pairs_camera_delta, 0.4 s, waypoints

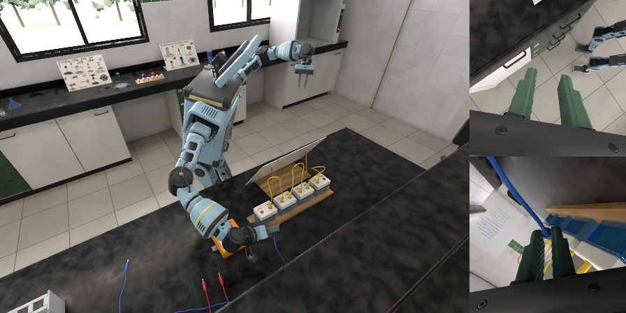R 165 301 970, 81 -1 58, -53 40 74, 10. L 420 -442 1464, -11 98 18, -96 -15 24, 26. Base. Camera 956, -3 -78 -63

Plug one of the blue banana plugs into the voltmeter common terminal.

R: position x=-50 y=-13 z=-11 rotation rx=-20.4 ry=+5.5 rz=-11.5 grip=-9 | L: position x=+0 y=+1 z=+1 rotation rx=+0.1 ry=-0.1 rz=+0.1 | base forward=+0 left=+0 turn_left=+0.0
